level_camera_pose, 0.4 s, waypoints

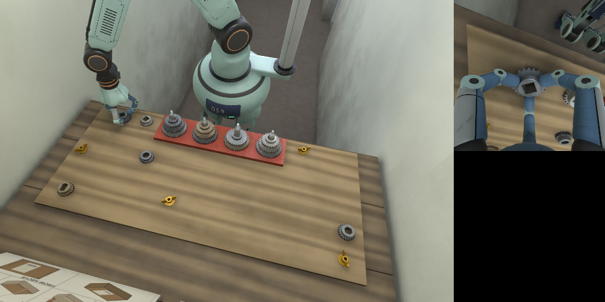R -351 710 666, 0 100 0, 92 0 -40, 34, tips 0 -26 132, 22 12 133, -22 12 133. Base. Camera 730, 3 81 59, 100 -3 0
R412678417500600500592500460034t500500500i500500500m500500500 B500500500

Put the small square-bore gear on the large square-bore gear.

R412678417499600500592500460016t500506497i491495494m509495495
